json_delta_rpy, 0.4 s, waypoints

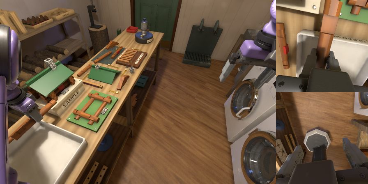R 480 -300 1208, 0 0 -100, -22 -97 0, 94. L 395 499 992, -1 0 -100, -27 -96 0, 27. Base. Camera 130 8 1488, 68 7 -73, 10 -100 0

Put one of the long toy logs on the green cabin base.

{"right": {"position": {"x": 0.1, "y": -0.2, "z": -0.2}}, "left": {"position": {"x": 122.3, "y": -96.4, "z": -16.2}, "rotation": {"roll": -0.1, "pitch": -0.3, "yaw": -0.1}, "grip": 0.19}, "base": {"forward": 0.2, "left": 0.0, "turn_left": 0.0}}
